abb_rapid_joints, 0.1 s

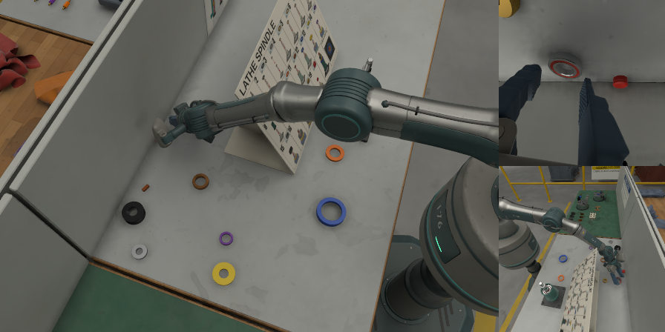R joints 20 91 40 -59 21 81, 815 -364 35, 45 -48 -75, 75 66 2, 64. Torso joints 344. Base. Camera 591 341 1116, 1 -46 -89, -100 -2 1
MoveAbsJ [20.0,91.2,40.0,-59.2,20.5,80.9], vmax, fine, tool0;
g_MoveTo 63.8;
Set_torso [344.3];
Set_base [0.0,0.0,0.0];

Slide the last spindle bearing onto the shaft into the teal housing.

MoveAbsJ [20.1,91.6,39.6,-59.2,20.4,80.8], vmax, fine, tool0;
Set_base [0.1,-0.2,0.0];
